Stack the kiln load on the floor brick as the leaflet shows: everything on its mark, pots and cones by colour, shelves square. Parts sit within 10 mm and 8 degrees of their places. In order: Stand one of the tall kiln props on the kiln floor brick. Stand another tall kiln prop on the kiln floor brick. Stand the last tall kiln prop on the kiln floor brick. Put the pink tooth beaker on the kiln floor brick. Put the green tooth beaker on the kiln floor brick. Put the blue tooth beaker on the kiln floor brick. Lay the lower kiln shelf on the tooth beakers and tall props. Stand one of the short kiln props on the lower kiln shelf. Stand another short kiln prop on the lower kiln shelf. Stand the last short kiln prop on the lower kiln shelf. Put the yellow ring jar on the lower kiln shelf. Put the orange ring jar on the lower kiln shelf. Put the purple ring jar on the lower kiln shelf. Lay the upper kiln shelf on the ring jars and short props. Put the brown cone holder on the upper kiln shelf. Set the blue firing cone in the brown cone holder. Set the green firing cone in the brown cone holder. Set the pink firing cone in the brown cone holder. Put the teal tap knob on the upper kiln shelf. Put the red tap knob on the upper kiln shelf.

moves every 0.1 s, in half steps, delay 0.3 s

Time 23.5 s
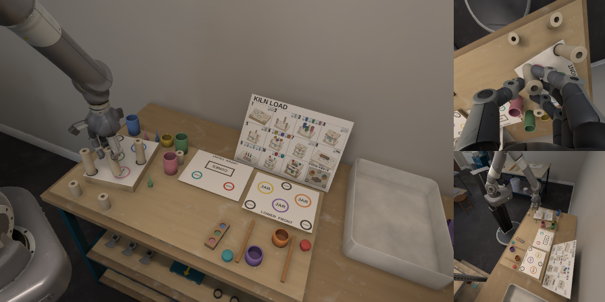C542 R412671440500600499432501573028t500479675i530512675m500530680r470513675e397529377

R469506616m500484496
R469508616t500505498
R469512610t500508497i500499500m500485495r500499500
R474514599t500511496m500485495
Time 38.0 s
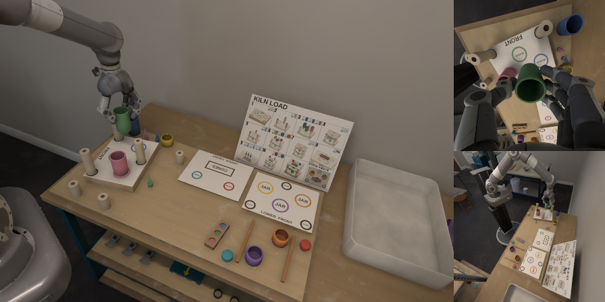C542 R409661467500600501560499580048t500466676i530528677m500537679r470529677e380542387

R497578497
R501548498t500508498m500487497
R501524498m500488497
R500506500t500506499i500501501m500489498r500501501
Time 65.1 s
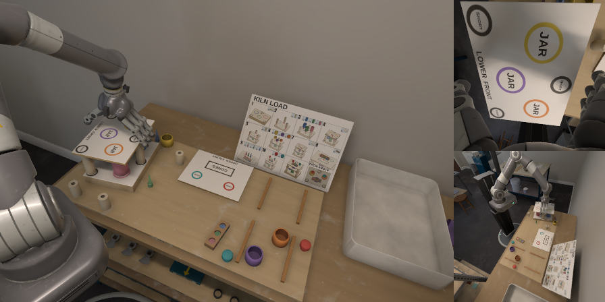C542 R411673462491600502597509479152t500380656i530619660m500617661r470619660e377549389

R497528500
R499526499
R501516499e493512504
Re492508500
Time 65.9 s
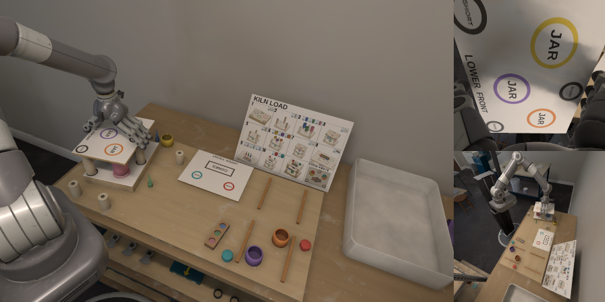C542 R409680463502600499598498479152t500380656i530619660m500617661r470619660e368557391

Rm500487509r500487509
Rt500512510i500489508m500501500r500489508
Rt500511506i500498501m500496501r500497501
Rt500524512i500491504m500489505r500490504
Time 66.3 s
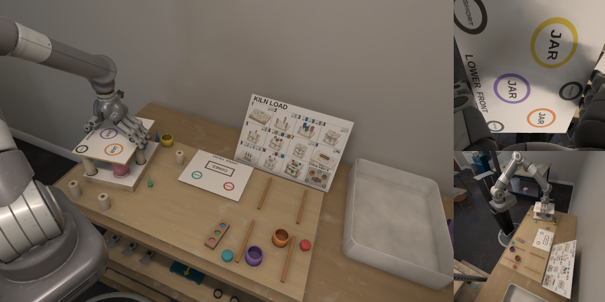C542 R409680463502600500598498479152t500385660i530611664m500611665r470612664e368556391

Rt500536516i500483508m500481509r500483508
Rt500534515i500482509m500481510r500482509
Rt500536516i500479510m500478511r500479510
hold
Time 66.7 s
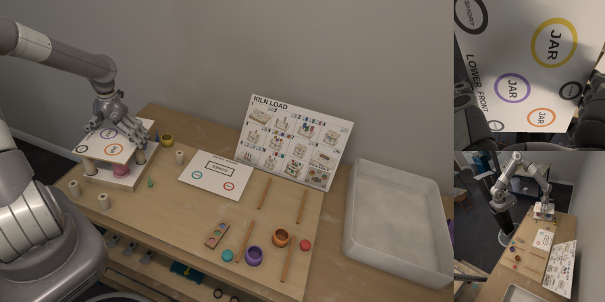C542 R409680463502600500598498479152t500388662i530611664m500611664r470611664e368556391

Rt500535515
R500502500
R500496500
R503488500
R508484500
R514482503501498499500
R510486502
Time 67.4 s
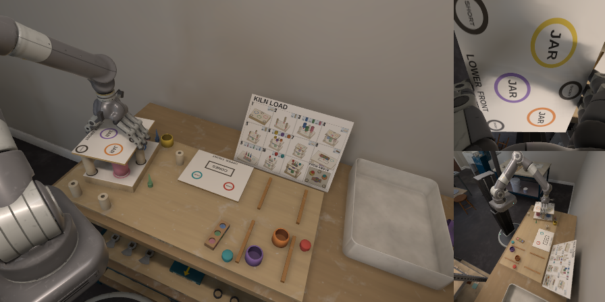C542 R409680463502600499598498479152t500389663i530610665m500610665r470610665e368556391

R506484500
hold
R499490499
R499496499
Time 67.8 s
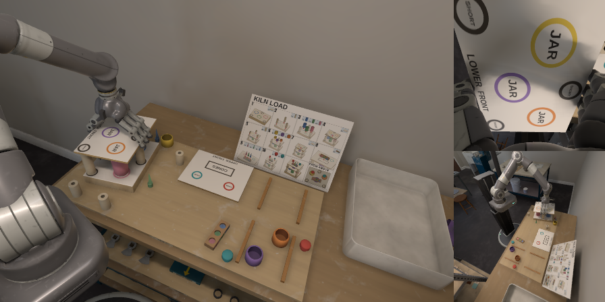C542 R411678463502600500598498480152t500389663i530610665m500610665r470610665e369555390

R500502500t500534515m500478510
R500506497499502501500
R500506497
R499504499
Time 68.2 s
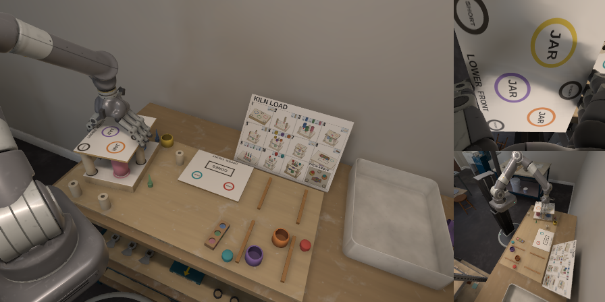C542 R411677463502600500598498480152t500389663i530610665m500610665r470610665e369555390

R500500500
hold
R501496499500500500500
hold
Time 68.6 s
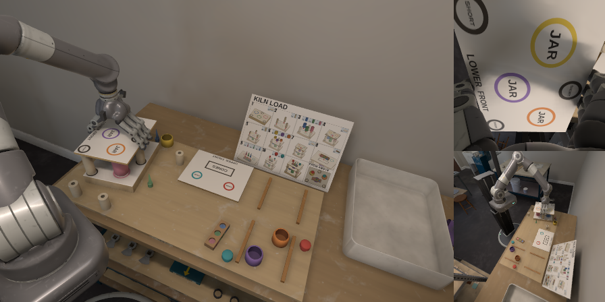C542 R410680463501600499598498479152t500388662i530610665m500610665r470610665e369556391

R500502497t500525512i500485507m500483508r500485507
Rt500508505i500495503m500495503r500495503
Rt500500499i500501499m500501499r500501499
Rt500499499i500503499m500503499r500503499
R500500500t500498498i500504498m500504498r500504498
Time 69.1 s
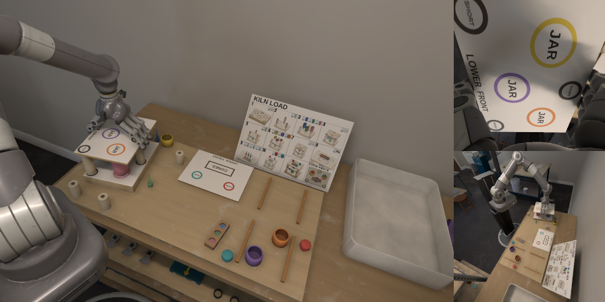C542 R411680463502600499598498479152t500387662i530610665m500609665r470610665e369556392

Rt500496497i500504498m500505498r500505498
Rt500495495i500505496m500505497r500505497
Rt500496496i500504497
R500496500t500497498
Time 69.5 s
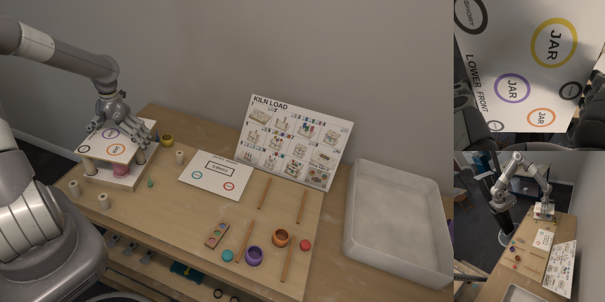C542 R410680463502600499598498479152t500385660i530614663m500614663r470614663e369556392

R500480500
R500462500
R500454497
R499458499
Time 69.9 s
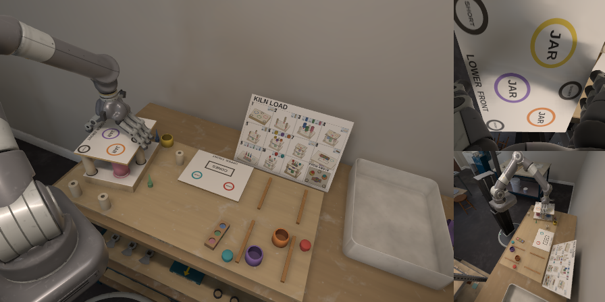C542 R411678463501600499598499479152t500380656i530616661m500617661r470618661e370555391

R500476500
hold
hold
R507482502500496500500t500506506i500495503m500495503r500495503
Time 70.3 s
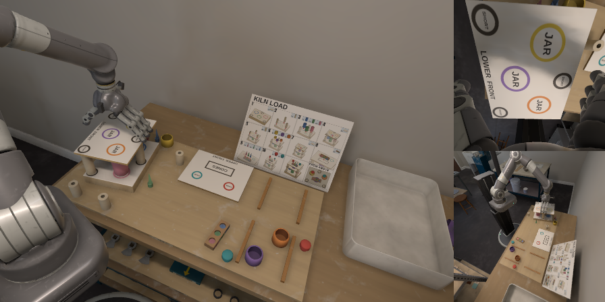C542 R410670463501600500598499479152t500380656i530616661m500617661r470618661e370552388

R517464500500490500500t500514512i500487509m500487509r500487509
R540460504500478500500t500515512r500487509
R563468509499466501500t500517512i500490507m500490507r500490507
R583480512499454501500t500516510i500487509m500488508r500488508
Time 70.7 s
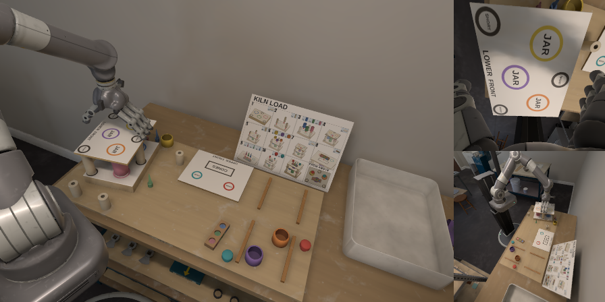C542 R412666463502600499598498483152t500384660i530612664m500613664r470613664e372549386

R596488513501446501500t500514508i500488508m500487508r500487508
R602494514501442501500t500512505i500487506m500487507r500487507
R603500512500440500500t500510503i500485503m500487504r500487504
R602512514500440500500i500487501m500489502r500488502e569512534
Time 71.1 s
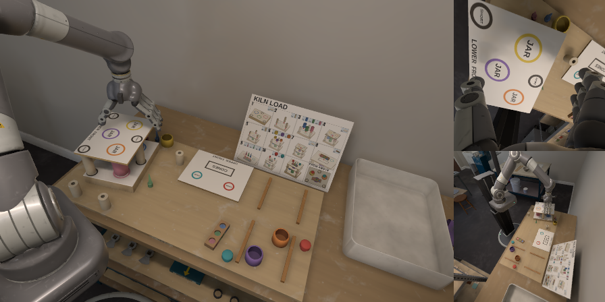C542 R426662465501600499599499511152t500401672i530599673m500600673r470600672e381546388

R600524515501442501500t500501500i500488500m500488500r500488500e568520537
R596546513501446501500t500498500i500488500m500488500r500488500
R587568510500450500500t500504500i500488500m500488500r500488500
R562586507501464499500t500511500i500488500m500488500r500488500
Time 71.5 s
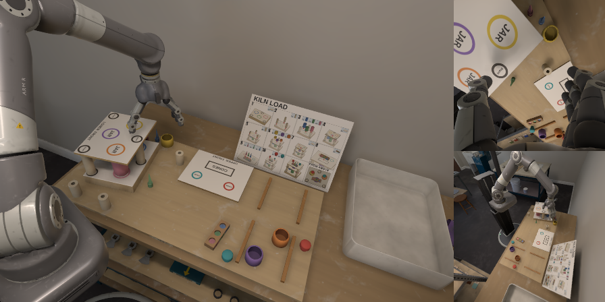C542 R449663468500600500584500554149t500412676i530581678m500584678r470583678e398546395

R538596505501478499500t500512500i500488500m500488500r500488500
R517584503501488499500t500511499i500488500m500488500r500488500
R504566502t500510499i500488500m500488500r500488500
R499540499t500510499i500488500m500488500r500488500
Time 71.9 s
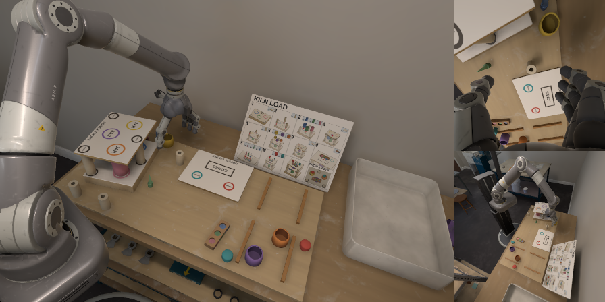C542 R465679470500600499563501578128t500418677i530566678m500569678r470568678e413555404

R499522499t500511500i500488500m500488500r500488500
Rt500512500i500489500m500488500r500488500
Rt500513500i500495500m500495500r500495500
R499500499t500513500i500496500m500495500r500495500
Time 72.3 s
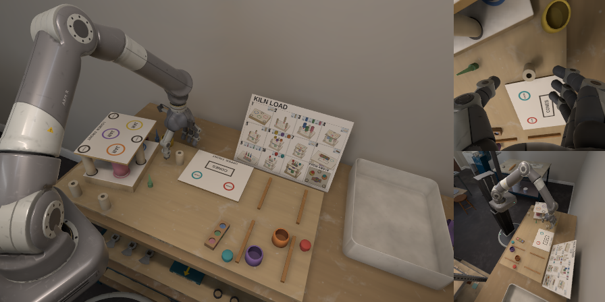C542 R467691470500600500560500580101t500430676i530552678m500554678r470554678e417562410

Rt500512500m500497500r500497500
Rt500511500m500497500
Rt500504500i500497500m500497500r500497500
Rt500515498i500491499m500490499r500490499
